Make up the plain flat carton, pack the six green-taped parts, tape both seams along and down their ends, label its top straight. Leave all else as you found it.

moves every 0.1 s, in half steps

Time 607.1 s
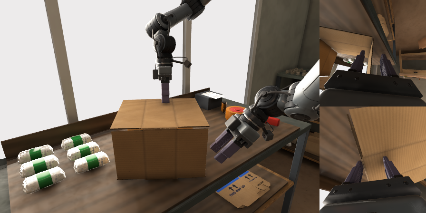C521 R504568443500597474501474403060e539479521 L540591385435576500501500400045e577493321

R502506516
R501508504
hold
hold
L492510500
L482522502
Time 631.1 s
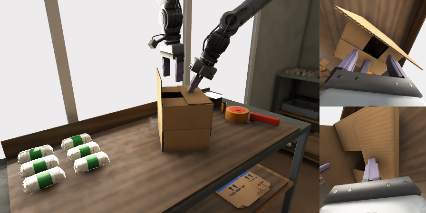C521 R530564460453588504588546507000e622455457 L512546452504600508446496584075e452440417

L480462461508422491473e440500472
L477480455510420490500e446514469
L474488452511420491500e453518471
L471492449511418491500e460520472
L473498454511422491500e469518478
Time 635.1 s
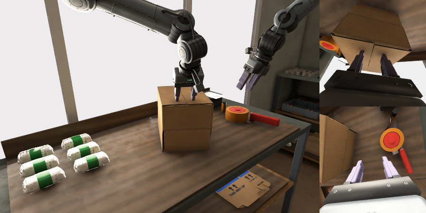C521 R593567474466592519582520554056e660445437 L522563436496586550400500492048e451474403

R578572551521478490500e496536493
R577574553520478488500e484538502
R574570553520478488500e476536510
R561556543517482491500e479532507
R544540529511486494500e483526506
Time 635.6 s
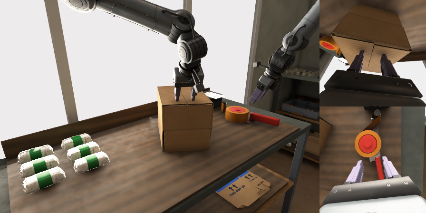C521 R612585487469591528571502571056e656455438 L522563436496586550400500492048e451475403

R523520514
R507506504503498500500
hold
hold
R499520499
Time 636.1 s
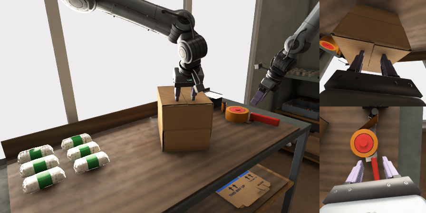C521 R614587489469590529569500572056e655457438 L522563436496586550400500492048e451475403

R500542500
R500562500 L500508497
R501572501
R500570500500498500500
R501560499501498499484
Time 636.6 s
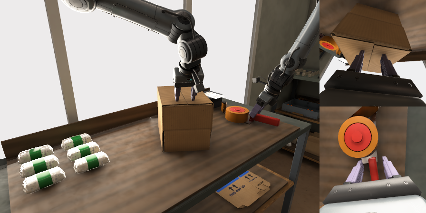C521 R613605489469590529568501573056e645471439 L522563436496586550400500492048e451475403

R501546499501500499500
R500532497
R501516499
hold
hold
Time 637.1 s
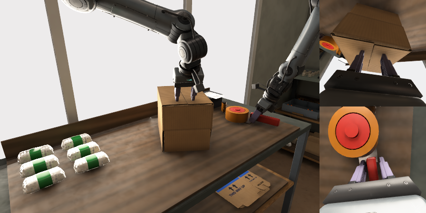C521 R613611489469590529568500573040e639478437 L522563436496586550400500492048e451475403

R500500500500500500460
hold
hold
hold
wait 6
R501482499
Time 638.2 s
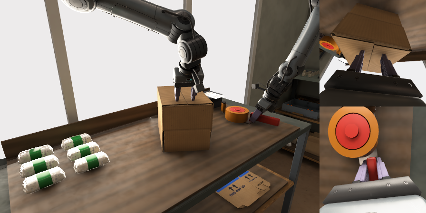C521 R613611489469591529568500573026e639478437 L522563436496586550400500492048e451475403

R501462499
R501438504
R497420503497502503500
R487408502492508506500
R476402502487514510500e542426505
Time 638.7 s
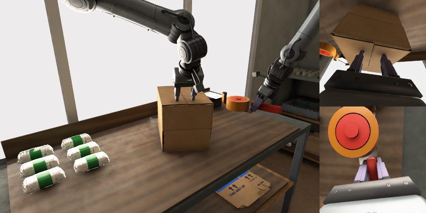C521 R612594489470592527570502571026e650462439 L522563436496586550400500492048e450475403

R463398503480522514500
R455392503473526516500
R449390503469528517500
R448388505471530519500
R448386505471530519500
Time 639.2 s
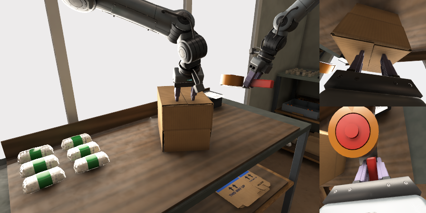C521 R600565489463592513583527548026e658446439 L522563436496586550400500492048e451475403

R449386503469528517500
R448388505469528517500
R445388505472530517500
R442394505472530517500e501472504
R441402506469530517500e494478509
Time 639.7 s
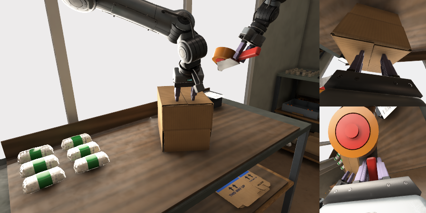C521 R586535490451587499587548513026e660437439 L522563436496586550400500492048e451474403

R434416508468532519500e489488514
R425432508466534520500e483496520
R418446509466534520500
R414458511465536522500
R408474511463536520500
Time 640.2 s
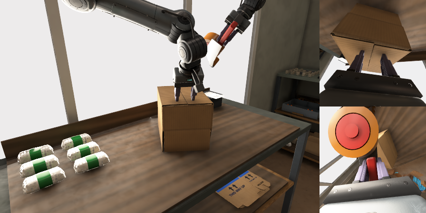C521 R565518493435575489574559467026e655437444 L522563436496586550400500492048e451475403

R404484512463538520500
R400488514462540522500
R401492515462540522500
R398494515462538522500
R398494518462540522500
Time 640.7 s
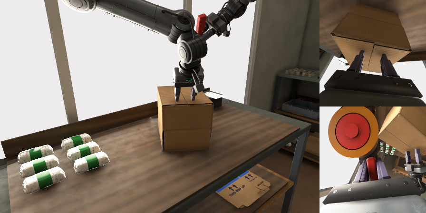C521 R537515496418557490543549424026e644448450 L522563436496586550400500492048e451475403

R398494518463540520500e458548509
R404494518463538520500
R422494516470532516500
R445496511480524512500
R473496507490514507500
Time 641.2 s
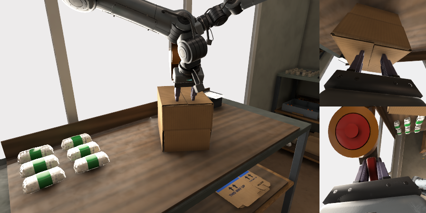C521 R514514500409542502509525404026e633460451 L522563436496586550400500492048e451474403

hold
hold
hold
R501530493497500500500
R503562489493500499500
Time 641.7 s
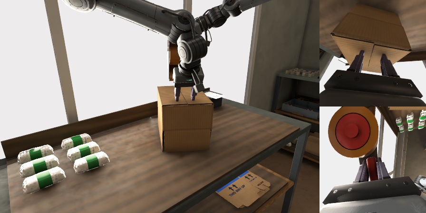C521 R513516500409541503507523403026e632462451 L522563436496586550400500492048e451474403

R504572484493498499500
R504558484494500500500
R505544477496500499500
R504528470
R503510475496500499500
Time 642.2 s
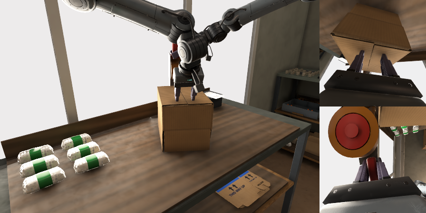C521 R514531495409542500508517402026e630469448 L522563436496586550400500492048e451474403

R504502476492500500500
R501496479
R500492486
R500480489e503484508
R500466492
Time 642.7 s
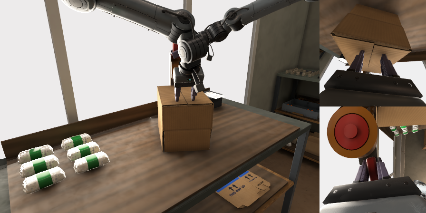C521 R514529493409542501507517402027e632468448 L522563436496586550400500492048e451475403

R500460492
R500460486
R501468470503498500500
R504480450516498501500
R506492433525498503500
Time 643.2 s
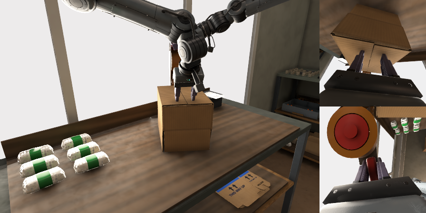C521 R514520488409541505507526404026e639464446 L522563436496586550400500492048e451475403

R506500425530496504500
R506508425533498501500
R505510429531498502500
R505512438525498503500
R504514450521498501500
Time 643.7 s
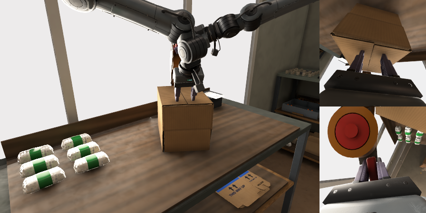C521 R516521470408535518506558418026e648468438 L522563436496586550400500492048e451474403

R504512456513498501500
R504506456e508502491
R505504452499500499500e508500494
R504502453499500499500
R502502469
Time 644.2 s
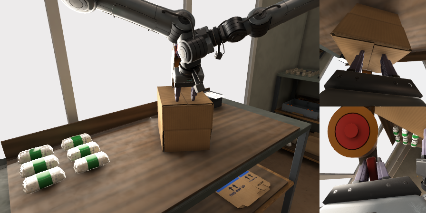C521 R517522458408533520506564423026e650470435 L522563436496586550400500492048e451475403

hold
hold
R503502491 L490486499497502500494e479508482
R503504483500500500500 L473466496497502500489e457516461
R501504473 L442468496496500499500
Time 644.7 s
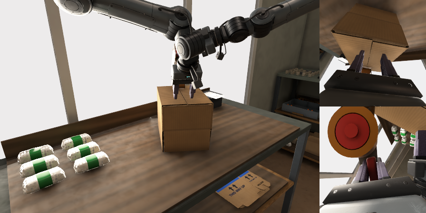C521 R517522455408533520506564423026e651470434 L520560436496587549400500493048e446477398

R500504466500500500500 L418482495493500499484
R501506456501500501500 L408486500492500500500
R504506445501500501500 L414488502492500500496e433456471
R505506438501500499500 L428492519490500499500e453456485
R505506432501498499500 L447496540487500499497
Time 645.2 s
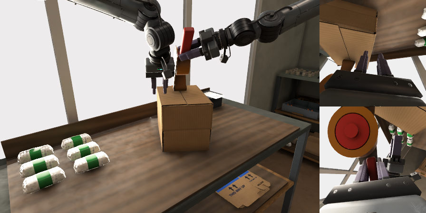C521 R518523442408532522506567426026e653473430 L497556437497591542400500492028e428467391

R505508429503498500500 L467498565487500499500
R506508428503500500500 L483500581487500499497
R506508428501500501500 L491500589487500499500
R505508426501498501500 L495502591487500499500e546484550
R503508428503498500500e497524477 L505502583487500499500
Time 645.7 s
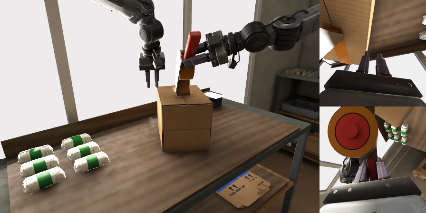C521 R520525422407530524505572431026e654480421 L492556459498595530400501492022e434462400

R505508429501500499500e494524475 L515502573489500500500
R505508432500500500500 L537506556489500500500
R505508435501500501500 L558510540492500500497
R504508445500500500500 L579512525493500499500
R502506458 L588514513494500500500
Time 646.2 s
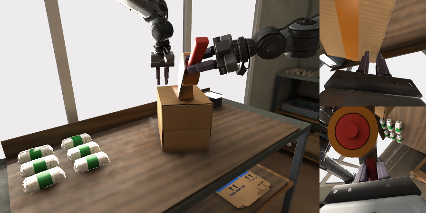C521 R521527405407528526505576435026e653487413 L504558473499598521400500492022e455463411

R503506472497498500500 L588516510494500500500
R501504479 L575520506494500500500
R501504482 L544528504
R501504482496500499500 L516534501
R501506476499500499500 L501524499
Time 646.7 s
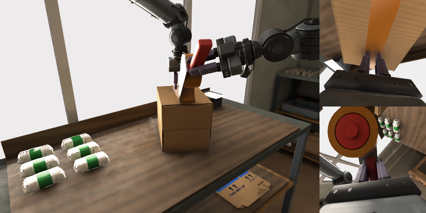C521 R521527399407527526505577436026e653489409 L520564475499599517400500492019e473467415

R503508472500500500500
R502508466503500500500
R502510463504500501500
R502514463507500501500e490516485
R503512472510500501500e489514486
